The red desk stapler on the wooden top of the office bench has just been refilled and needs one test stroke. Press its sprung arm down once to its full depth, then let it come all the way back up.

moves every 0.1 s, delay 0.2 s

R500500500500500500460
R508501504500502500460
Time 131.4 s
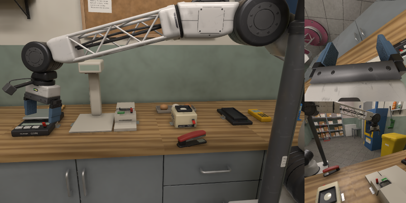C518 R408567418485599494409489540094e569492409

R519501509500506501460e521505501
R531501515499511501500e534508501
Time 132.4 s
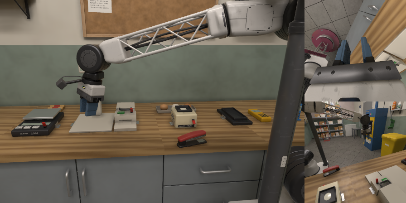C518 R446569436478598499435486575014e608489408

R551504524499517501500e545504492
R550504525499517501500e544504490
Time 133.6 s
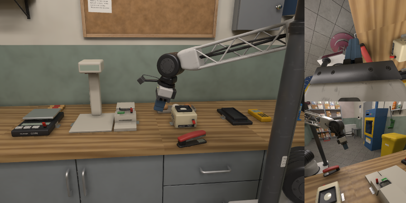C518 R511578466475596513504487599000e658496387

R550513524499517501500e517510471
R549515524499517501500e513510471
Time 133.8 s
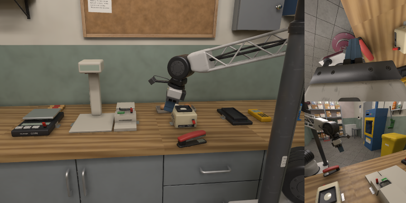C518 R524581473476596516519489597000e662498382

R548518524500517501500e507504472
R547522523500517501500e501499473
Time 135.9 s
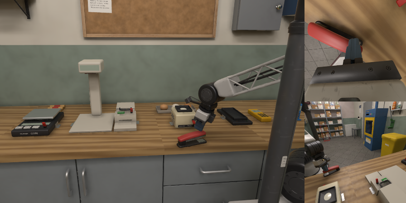C518 R555609486480595523557491582000e660499367

R501519500
R501519500
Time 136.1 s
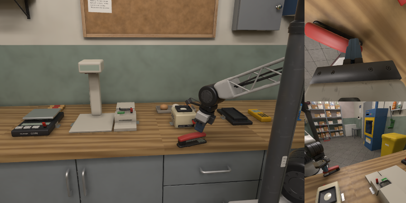C518 R555611486480595523557491582000e660500367

hold
hold
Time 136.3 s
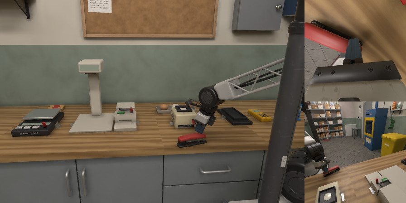C518 R555612486481595523557491582000e660500368

R500509499
R500503499
R499497499
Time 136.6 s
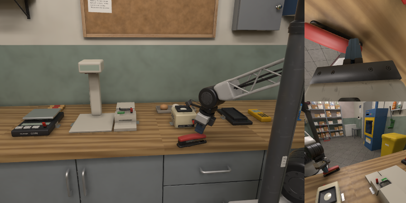C518 R555612486481595523557492582000e660500368

R499494499
R499491499e503502497
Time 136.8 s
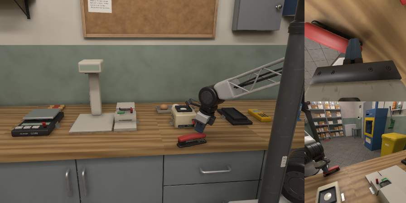C518 R555610486480595523557492582000e660499367

R499487499500500500540
R499478500500500500540
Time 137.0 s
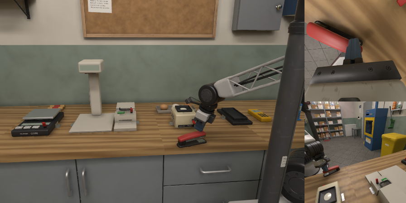C518 R554608486480595523557492582000e661499367

R500469500500500500540
R502460499500500500540e511498489
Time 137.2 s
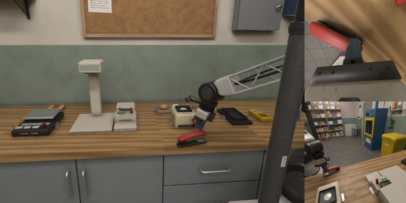C518 R554605485480595523557492582000e662499366

R503456497500500500540e513499487
R503455496500500500540e512498487
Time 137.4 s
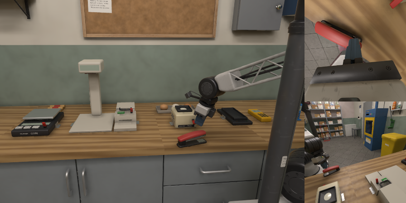C518 R554598485480595523557492582000e664498364

R503460496500500500540
R502468498500500500540
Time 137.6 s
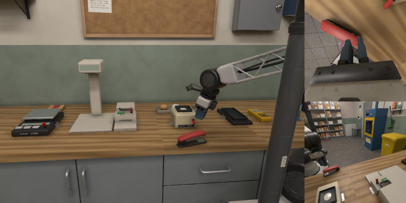C518 R555586484480595523557492582036e666498361

R501478499500500500540
R500489499500500500529
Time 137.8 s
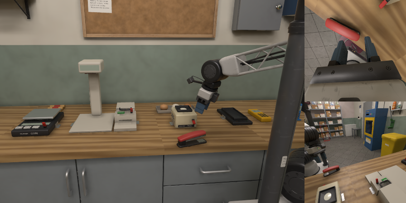C518 R556580484480595523557492582058e668497359

hold
hold
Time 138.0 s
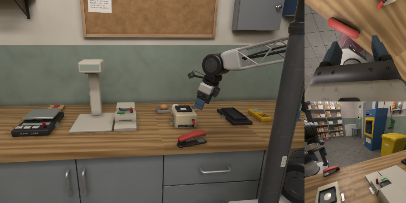C518 R556576484480595523557492582086e669496358

hold
hold
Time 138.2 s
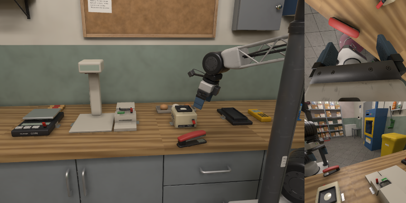C518 R556576483480595523557492582094e669496358

hold
hold
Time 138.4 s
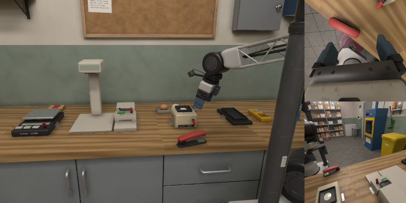C518 R556576483480595523557492582094e669496358

hold
hold
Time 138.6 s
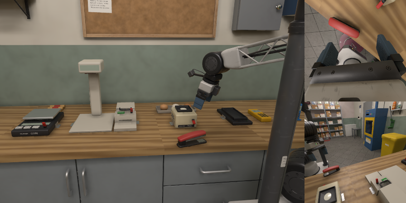C518 R556576483480595523557492582094e669496358

hold
hold
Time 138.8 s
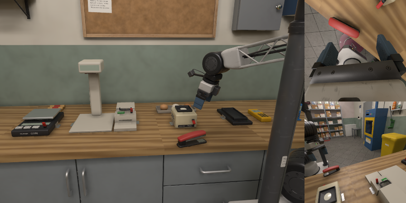C518 R556576483480595523557492582094e669496358

done
